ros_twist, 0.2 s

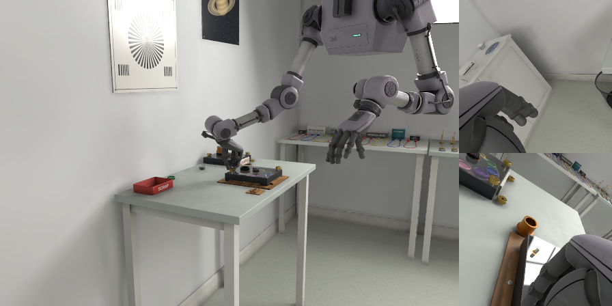R 374 -366 60, -1 -2 -100, -95 -33 1, 3, tips 20 37 123, 21 49 123, 5 60 126, -12 42 56, -28 40 51. L 310 278 214, 0 0 -100, -100 0 0, 96, tips 15 12 123, 26 -105 124, 5 -107 125, -16 -106 122, -40 -102 103. Base. Camera 1091 1107 434, -43 -88 -19, -90 44 0

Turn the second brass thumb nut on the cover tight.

right_twist: {linear: {x: 0.000, y: 0.000, z: 0.000}, angular: {x: -0.01, y: -0.01, z: -0.03}}
right_gripper: {position: 0.003}
right_thumb: {thumb_x: 0.005, thumb_y: -0.026, thumb_z: 0.005}
right_index: {index_x: 0.000, index_y: 0.009, index_z: 0.005}
right_middle: {middle_x: 0.000, middle_y: 0.035, middle_z: 0.016}
right_ring: {ring_x: -0.001, ring_y: -0.005, ring_z: 0.006}
right_little: {little_x: 0.000, little_y: 0.000, little_z: 0.000}
left_twist: {linear: {x: 0.000, y: 0.000, z: 0.000}, angular: {x: 0.00, y: 0.00, z: 0.00}}
left_gripper: {position: 0.096}
left_thumb: {thumb_x: 0.000, thumb_y: 0.000, thumb_z: 0.000}
left_index: {index_x: 0.000, index_y: 0.000, index_z: 0.000}
left_middle: {middle_x: 0.000, middle_y: 0.000, middle_z: 0.000}
left_ring: {ring_x: 0.000, ring_y: 0.000, ring_z: 0.000}
left_little: {little_x: 0.000, little_y: 0.000, little_z: 0.000}
cmd_vel: {linear: {x: 0.000, y: 0.000}, angular: {z: 0.00}}
